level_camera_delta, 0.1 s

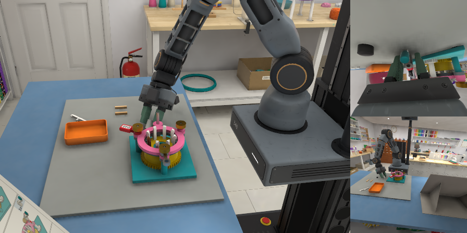R -61 540 864, -26 79 -56, 91 1 -42, 30. Base. Camera 573, 1 52 86, 100 -3 0

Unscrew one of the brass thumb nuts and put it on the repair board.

R503490505
